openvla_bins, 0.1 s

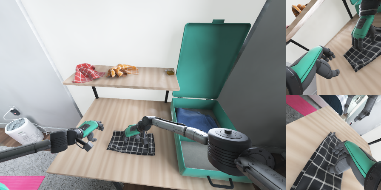R -69 289 682, 0 78 62, -100 -6 8, 55, tips 15 13 125, 21 83 126, 4 84 125, -13 85 121, -27 87 109. L -248 217 601, 5 64 77, -31 74 -60, 44, tips 15 -17 124, 21 -77 125, 4 -77 125, -13 -77 122, -28 -79 110. Base. Head 6 37. Camera 675, 0 -78 -63

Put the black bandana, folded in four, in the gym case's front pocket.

128 129 128 128 128 128 159 128 128 128 128 128 128 128 127 128 128 128 128 128 128 128 128 128 128 128 128 128 119 128 128 128 128 128 128 128 128 128 128 128 128 128 128 128 128 128 128 128 128
